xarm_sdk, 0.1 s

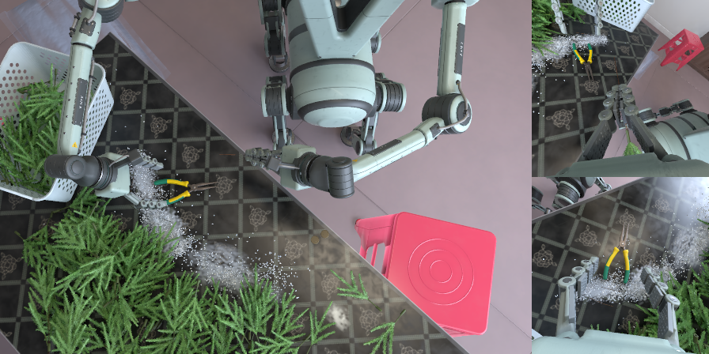R 527 -475 86, -6 49 -87, 99 11 0, 80. L 484 -245 150, -40 -66 -64, -88 7 48, 0. Camera 786 -225 1095, -26 0 -97, 3 100 0
right.set_servo_cartesian([526.5, -474.7, 86.3, -180.0, -29.7, 96.5])
right.set_gripper_position(588)
left.set_servo_cartesian([484.2, -245.2, 150.3, 143.3, -37.3, -70.2])
left.set_gripper_position(0)

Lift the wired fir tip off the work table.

right.set_servo_cartesian([526.3, -474.4, 86.4, -179.8, -29.7, 96.3])
left.set_servo_cartesian([492.1, -254.0, 120.6, 139.6, -29.8, -64.2])
